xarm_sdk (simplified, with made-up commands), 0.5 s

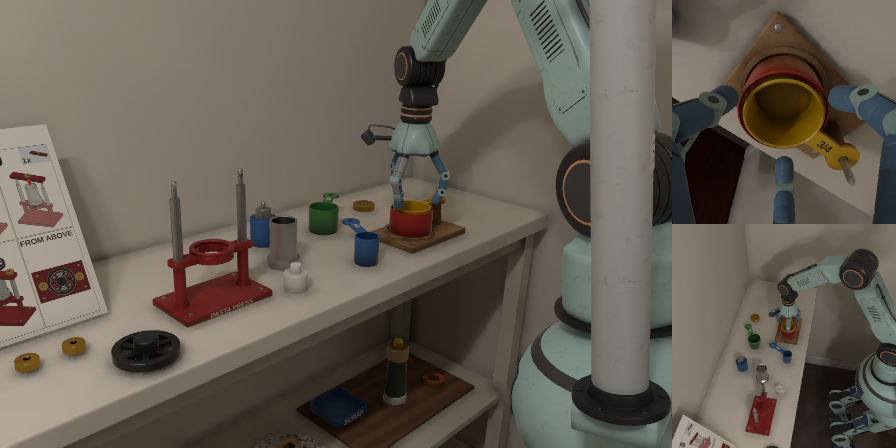R 399 -233 931, 0 -1 -100, 6 -100 1, 79, tips 0 -48 146, 41 24 146, -41 24 147. Base. Camera -201 809 1295, 57 -75 -34, -79 -61 3
arm.set_servo_cartesian([399.3, -232.6, 931.0, 179.4, -0.2, 3.6])
arm.set_gripper_position(475)
arm.move_thumb(0.0, -47.8, 146.3)
arm.move_index(41.2, 23.7, 146.5)
arm.move_middle(-41.3, 24.2, 146.7)
base.move(0.0, 0.0, 0.0)

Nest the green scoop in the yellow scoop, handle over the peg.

arm.set_servo_cartesian([485.2, -192.9, 951.8, 179.6, -0.2, 21.6])
arm.set_gripper_position(461)
arm.move_thumb(0.0, -46.8, 146.3)
arm.move_index(40.1, 23.6, 146.5)
arm.move_middle(-40.3, 23.2, 146.7)
base.move(-0.2, -0.1, 0.0)
